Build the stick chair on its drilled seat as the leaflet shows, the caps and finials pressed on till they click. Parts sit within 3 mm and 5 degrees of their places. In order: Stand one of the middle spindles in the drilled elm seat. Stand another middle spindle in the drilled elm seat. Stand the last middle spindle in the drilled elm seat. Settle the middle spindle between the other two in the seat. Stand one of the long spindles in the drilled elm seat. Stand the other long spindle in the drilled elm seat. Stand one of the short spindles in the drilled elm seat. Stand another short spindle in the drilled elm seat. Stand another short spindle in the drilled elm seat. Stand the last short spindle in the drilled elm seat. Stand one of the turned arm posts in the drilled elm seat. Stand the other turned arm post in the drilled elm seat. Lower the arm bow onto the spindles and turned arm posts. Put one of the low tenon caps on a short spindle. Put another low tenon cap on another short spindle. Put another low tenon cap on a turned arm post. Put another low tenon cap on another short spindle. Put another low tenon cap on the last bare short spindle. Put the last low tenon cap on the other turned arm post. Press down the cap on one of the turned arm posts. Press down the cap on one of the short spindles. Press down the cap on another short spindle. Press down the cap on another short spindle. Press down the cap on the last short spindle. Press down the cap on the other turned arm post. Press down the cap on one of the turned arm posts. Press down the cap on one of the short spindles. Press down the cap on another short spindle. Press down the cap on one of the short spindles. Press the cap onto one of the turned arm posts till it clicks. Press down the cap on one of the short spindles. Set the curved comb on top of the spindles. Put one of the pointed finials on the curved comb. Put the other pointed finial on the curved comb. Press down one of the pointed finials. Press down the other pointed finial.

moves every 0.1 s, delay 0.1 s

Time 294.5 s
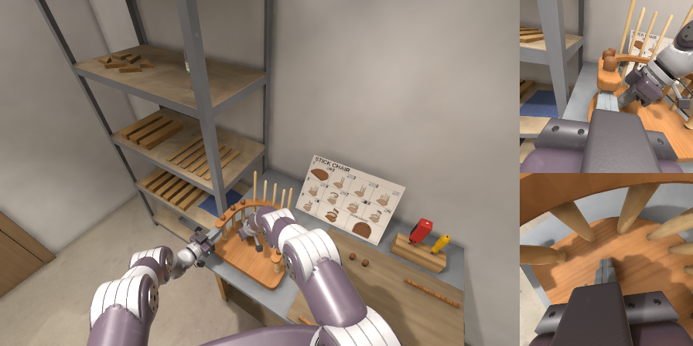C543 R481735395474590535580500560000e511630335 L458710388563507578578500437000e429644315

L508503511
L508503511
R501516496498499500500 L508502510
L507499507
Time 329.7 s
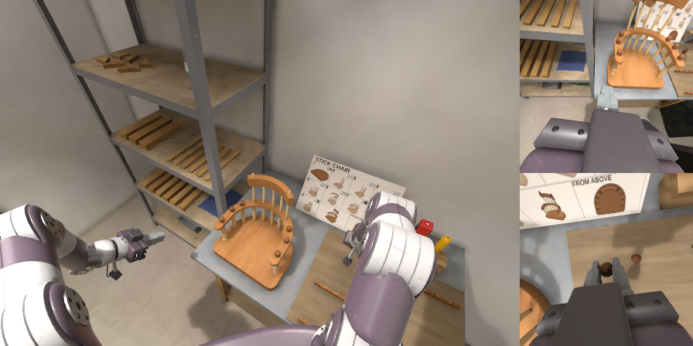C544 R594717369521590538588500452024e570604322 L415675355554557562574503433000e403580295

R475453507499494501500
R474454508499494500500
R473454509500493500500
R472454509500493501500
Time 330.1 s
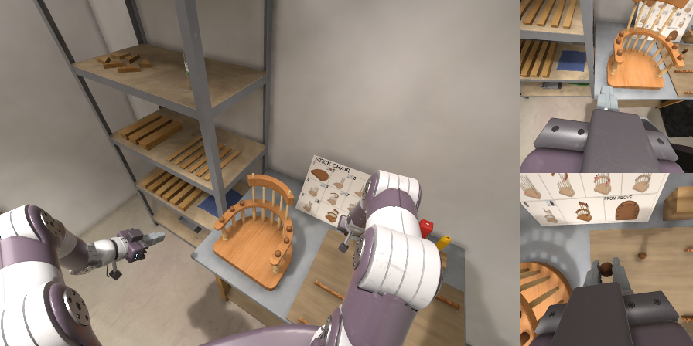C544 R585699372518590539591500459024e562585320 L415675355554557562574503433000e403580295

R470455509500492501500
R469456509499492501500
R467457510499492501500
R465457511500491500500
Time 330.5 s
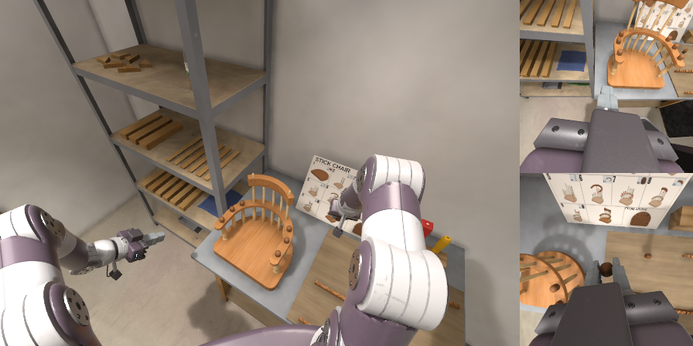C544 R571677376512591541596500471024e553570314 L415675355554557562574503433000e403580295

R464459511500491500500
R462462511500491501500
R460465512500490501500
R458468513500489501500
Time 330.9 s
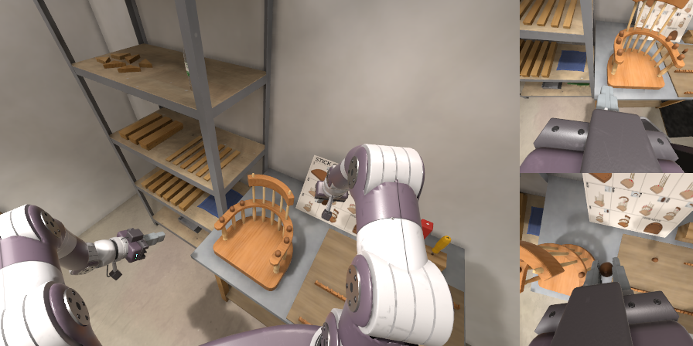C544 R555660382507590542599500484024e545560309 L415675355554557562574503433000e403580295

R455472514500489501500
R453478514500489500500
R456488513500489500500
R462496511500491501500
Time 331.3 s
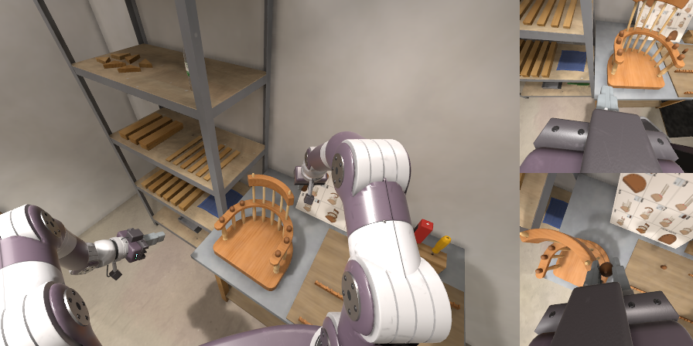C544 R536649388501591542600499500024e537556307 L415675355554557562574503433000e403580295

R476503506500494501500
R490507502
R498505500
hold
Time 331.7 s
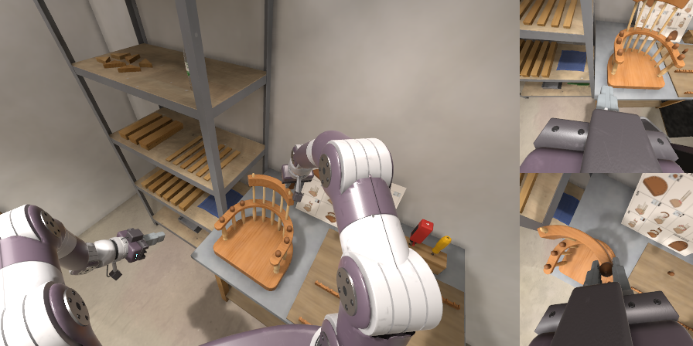C544 R527651391497591542600500508024e534558310 L415675355554557562574503433000e403580295

hold
hold
R500502499
R500505499
R500507499
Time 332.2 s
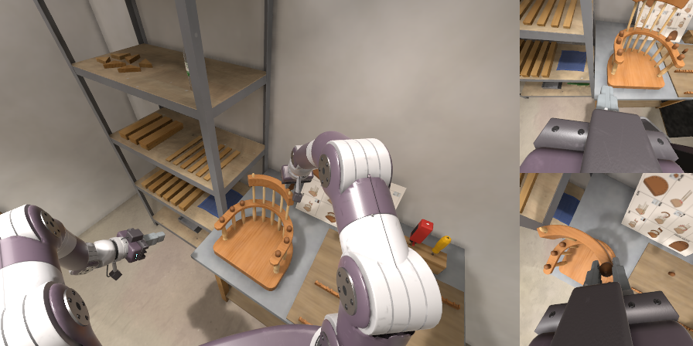C544 R527652391497591542600500508024e533558311 L415675355554557562574503433000e403580295

R500509499
R500509499
R500509499
R500508499
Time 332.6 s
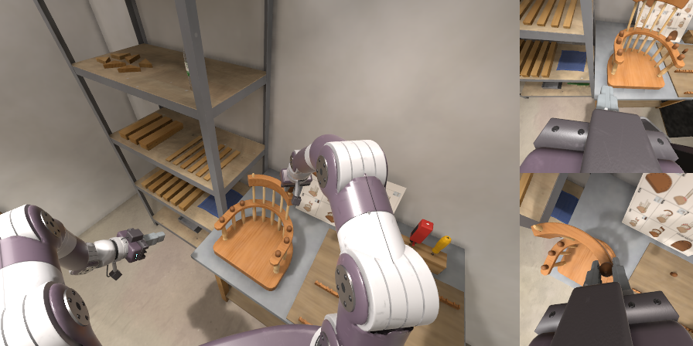C544 R527656391497591542600500508024e533560312 L415675355554557562574503433000e403580295

R501506499
R501503499
hold
hold
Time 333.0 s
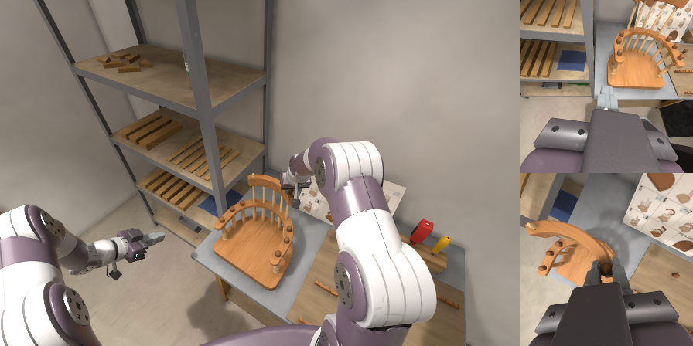C544 R527659391497591542600500508024e533562314 L415675355554557562574503433000e403580295

R501500498500500500513
hold
hold
hold
R500495499
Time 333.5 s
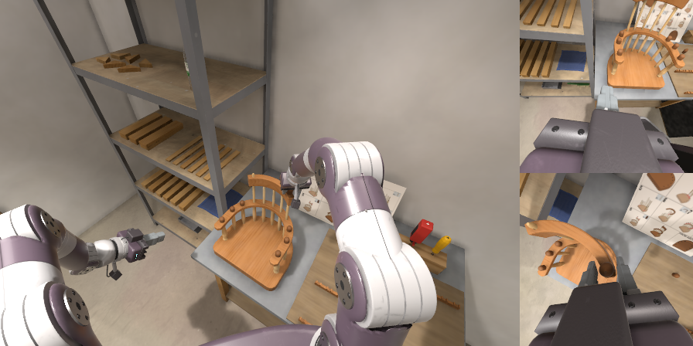C544 R527659391497591542600500508037e533562313 L415675355554557562574503433000e403580295

R500488499
R502480497
R505471495500501500500
R514474488500503500500
